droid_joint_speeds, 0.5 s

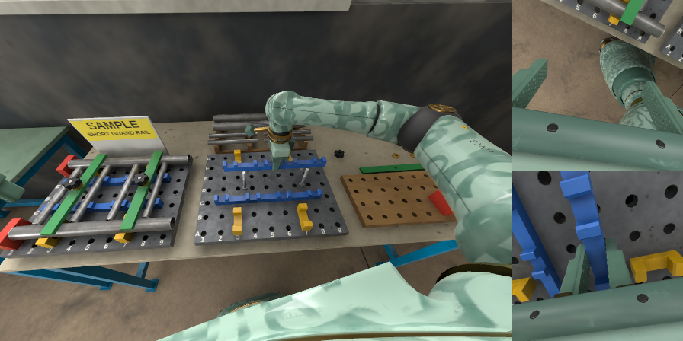R joints 84 39 -86 97 112 -104 12, 496 -181 87, 1 1 -100, 98 -19 1, 20. L joints 169 66 -141 123 -97 114 -172, 348 332 326, 0 -1 -100, 0 -100 1, 110. Torso joints 335. Base. Head -15 51. Camera 142 -19 524, 61 -16 -77, -26 -97 0

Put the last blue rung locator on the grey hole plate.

[-0.06, -0.18, -0.02, -0.15, -0.10, 0.06, 0.01, 1.00, 0.00, 0.00, 0.00, 0.00, 0.00, 0.00, 0.00, 0.00, 0.000, 0.000, 0.000, 0.000, 0.00, 0.00]
